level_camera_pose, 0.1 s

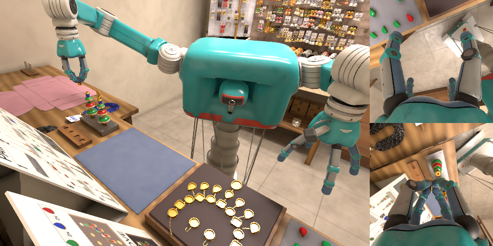R -352 254 675, 0 100 -1, 97 0 -24, 6, tips 0 -10 123, 10 0 123, 0 10 123, -9 0 123. L 301 311 343, 0 100 1, -97 0 25, 126, tips 0 73 123, 73 0 123, 0 -73 123, -73 0 123. Base. Camera 431, 2 53 85, 100 -3 0
R412564419500600499597500476006t500500500i500500500m500500500r500500500 L575578336500600501403500525126t500500500i500500500m500500500r500500500 B500500500

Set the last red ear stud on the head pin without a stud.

R414564421500600499599500513000t500508495i486500492m500488493r513500493
